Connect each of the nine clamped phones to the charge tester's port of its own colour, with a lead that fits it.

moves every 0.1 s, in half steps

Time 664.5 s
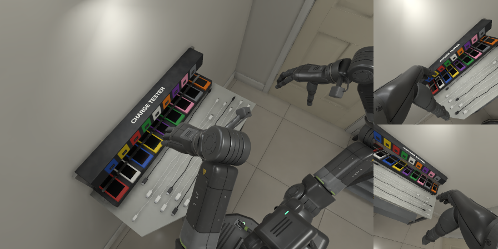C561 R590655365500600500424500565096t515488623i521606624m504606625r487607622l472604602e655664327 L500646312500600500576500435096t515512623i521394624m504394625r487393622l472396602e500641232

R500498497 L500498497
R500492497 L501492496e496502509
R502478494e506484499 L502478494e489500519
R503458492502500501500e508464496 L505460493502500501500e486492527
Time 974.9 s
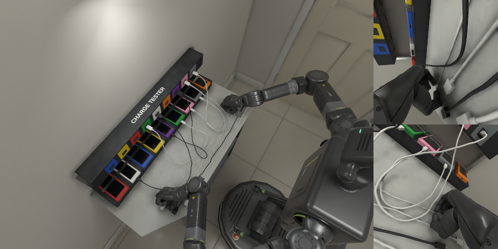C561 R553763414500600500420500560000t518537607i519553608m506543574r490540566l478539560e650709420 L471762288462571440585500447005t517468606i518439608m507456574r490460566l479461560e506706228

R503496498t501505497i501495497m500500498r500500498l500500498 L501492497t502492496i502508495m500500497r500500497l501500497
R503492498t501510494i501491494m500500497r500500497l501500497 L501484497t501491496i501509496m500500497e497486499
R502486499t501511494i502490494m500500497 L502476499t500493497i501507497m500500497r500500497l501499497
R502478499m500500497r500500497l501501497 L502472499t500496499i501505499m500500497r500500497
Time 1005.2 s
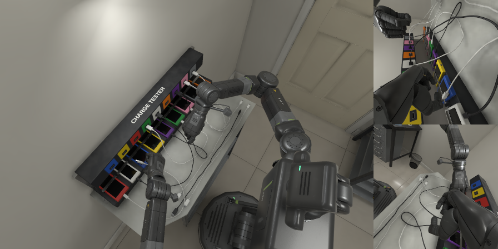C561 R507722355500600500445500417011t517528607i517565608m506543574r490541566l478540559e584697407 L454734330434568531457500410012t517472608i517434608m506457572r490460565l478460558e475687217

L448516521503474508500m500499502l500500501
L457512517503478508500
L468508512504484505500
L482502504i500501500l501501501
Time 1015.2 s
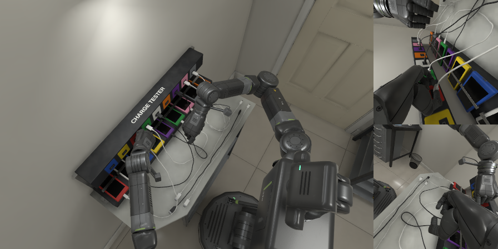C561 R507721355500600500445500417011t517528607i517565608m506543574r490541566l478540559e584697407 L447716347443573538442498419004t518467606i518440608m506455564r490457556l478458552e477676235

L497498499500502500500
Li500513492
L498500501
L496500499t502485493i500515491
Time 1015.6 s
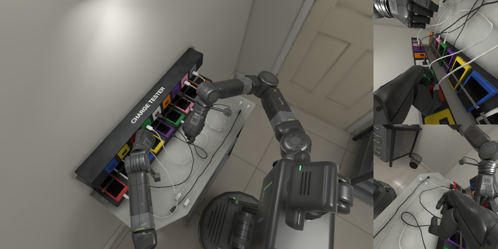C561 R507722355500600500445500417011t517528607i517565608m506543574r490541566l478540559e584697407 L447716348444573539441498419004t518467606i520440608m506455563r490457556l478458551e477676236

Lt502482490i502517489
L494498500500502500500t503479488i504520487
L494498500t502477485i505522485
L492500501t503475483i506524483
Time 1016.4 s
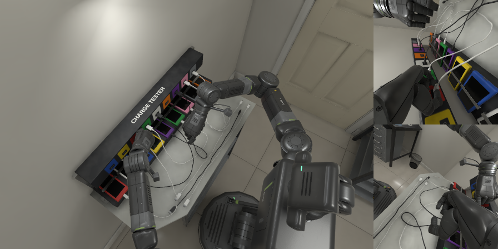C561 R507721355500600500445500417011t517528607i517565608m506543574r490541566l478540559e584697407 L447716348444573540440498420004t519466606i518440608m506455563r490457556l478458551e477677237

L490502502
hold
hold
L489500500500502500500
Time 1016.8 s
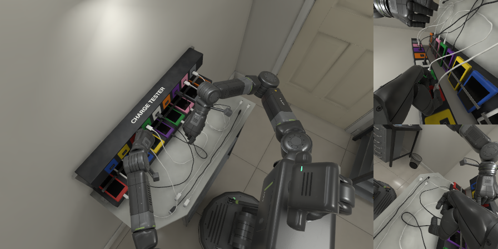C561 R507721355500600500445500417011t517528607i517565608m506543574r490541566l478540559e584697407 L447716348444573540440498420004t519466606i518440608m506455563r490457556l478458551e477677237

L489500500500504500500
L487500500500506500500
L487500500
hold
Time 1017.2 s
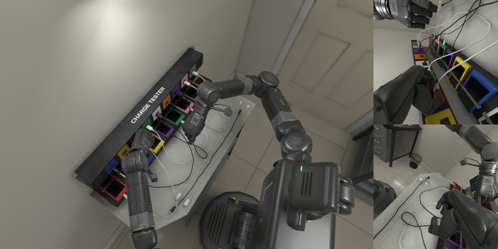C561 R507721355500600500445500417011t517528607i517565608m506543574r490541566l478540559e584697407 L447716348445573541438497422004t519466606i518440608m506455563r490457556l478458551e477679237

L487502500
hold
hold
L494500500t501479487i504521486
L499500498t500493496i501508496
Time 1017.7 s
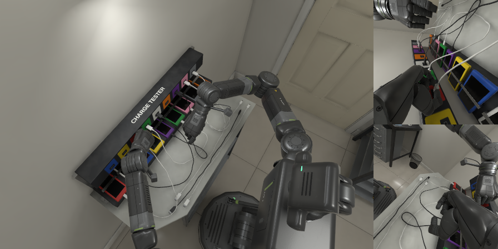C561 R507721355500600500445500417011t517528607i517565608m506543574r490541566l478540559e584697407 L447716348445573541437497422004t519466606i519440608m506455563r490457556l478458551e477679237

Lt500501500i500499500
L502500499t500501500
Lt500502500i500498500
L503498497t500503501i500498500
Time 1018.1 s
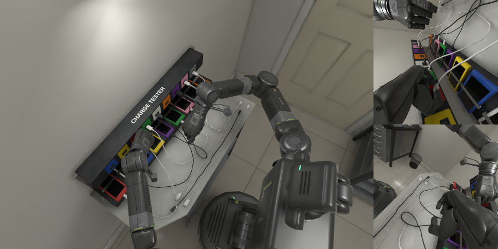C561 R507722355500600500445500417011t517528607i517565608m506543574r490541566l478540559e584697407 L447716348445573541438497422006t520468606i518438608m506455563r490457556l478458551e477679237

L509498490503494501500t499506502i499495500m500500502r500501501l500501501
L516500486504490501500t498505500m500501506r500500503
L521500482505488502500t498502499i499497499r500501505l501502505
L521502482507488502500i500500499m500500506r500501503l501501504e500472477
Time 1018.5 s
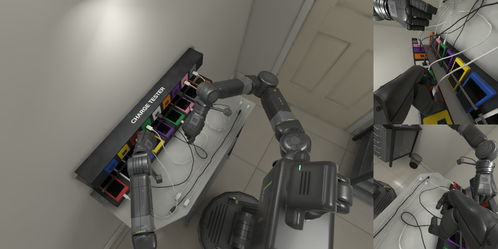C561 R507722355500600500445500417011t517528607i517565608m506543574r490541566l478540559e584697407 L449717346442572539442499418013t518473606i517434608m506456568r490458560l478460554e476676233

L517500488m500500506r500502506l501501506e501478485
Lt500499500e501490496
Lm500500503r500501504l501501504
Lr500500502l500500502
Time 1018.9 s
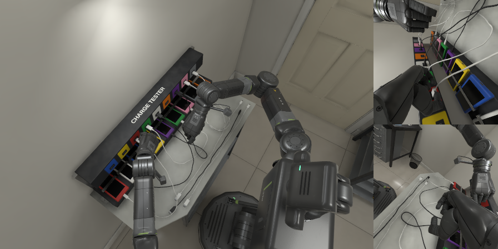C561 R507722355500600500445500417011t517528607i517565608m506543574r490541566l478540559e584697407 L450717345441571539444500417012t518472606i517434607m506456573r490460565l479461559e477673231

L501498497m500500501
Lt500495500i501505500r500500501
L501500496
hold
Li500505500
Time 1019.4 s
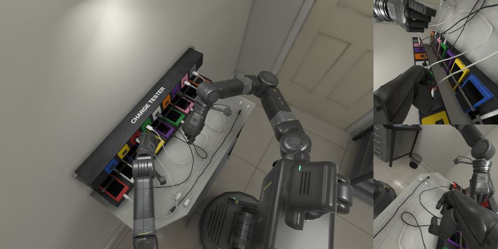C561 R507722355500600500445500417011t517528607i517565608m506543574r490541566l478540559e584697407 L450717345441571539444500417005t518467606i518439608m507457574r490460566l478461559e476674231

Lt500499500
Lt500499500i500504500
Lt500497500
L499498498t500497500
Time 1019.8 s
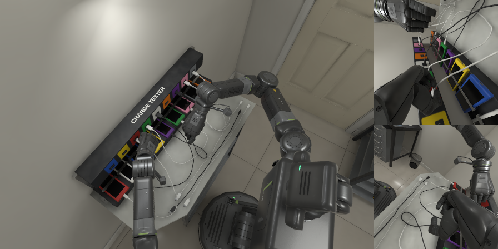C561 R507722355500600500445500417011t517528607i517565608m506543574r490541566l478540559e584697407 L450717345441571539444500417001t518466606i518443608m507457574r490460566l478461559e476674231

L496498499t500496498i501505498m500500499r500500499l501500499
L494498502t499500500i500501500m499500500r500501500l501500500
L494498502t500498499i500503499r500501500
L494496502t501494497i501506497m500500497r500500497l500500498
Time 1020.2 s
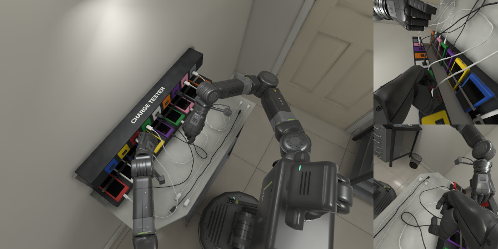C561 R507722355500600500445500417011t517528607i517565608m506543574r490541566l478540559e584697407 L449717346441571539444500417000t517464606i519445607m506457574r490460566l479461559e476674232

L492496503t501492496i501508496r500500497
L490496502i501507497r500500497l501500497
L486494503t500494498i501505498m500500497r500500497l501499498
L482494502t500495498m500500497l501499498
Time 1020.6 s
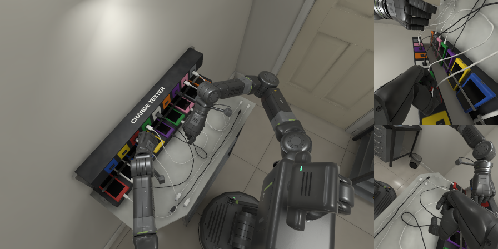C561 R507721355500600500445500417011t517528607i517565608m506543574r490541566l478540559e584697407 L449717346442571539444500417000t518463605i519446607m506456570r490460562l479461556e477675233

L481494505t500496499i501504499m500500497r500500497l500500498
L479496506t500497499m500500497r500500497l500500498
L479498506i500503499m500500497l500500498
L482500502m500500497r500499498l500499498
